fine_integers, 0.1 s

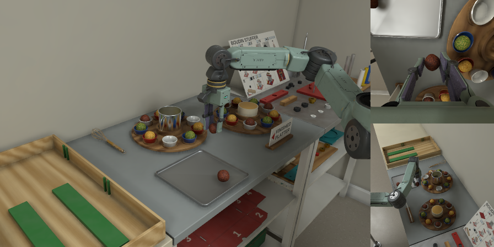R 700 84 917, -1 0 -100, 100 4 -1, 35. Base. Camera 44 891 1445, 63 -63 -45, -70 -71 2
70049,8423,91690,-21678,-22585,79,3507,0,0,0

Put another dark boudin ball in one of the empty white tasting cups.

75983,5859,92155,-21754,-22678,15,3329,1,-7,-2
